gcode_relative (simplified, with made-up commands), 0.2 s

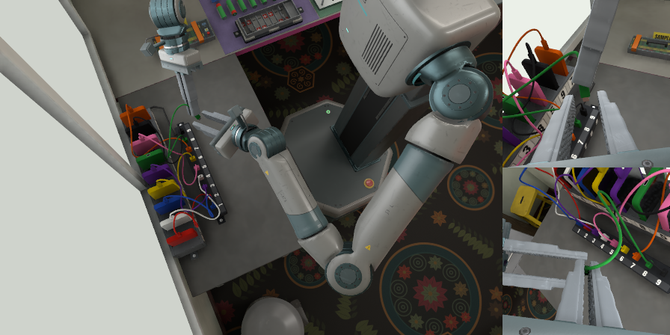R 559 -97 252, 13 65 -75, 38 -73 -57, 7. L 547 -69 228, 40 -72 -56, -88 -48 0, 30. Base. Camera 609 388 1226, -12 -27 -96, -91 42 0

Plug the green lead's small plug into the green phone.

T1 G91 G1 X0.0 Y0.0 Z0.0 A0.0 B0.0 C0.0 S0.0
T2 G91 G1 X-7.2 Y22.4 Z16.0
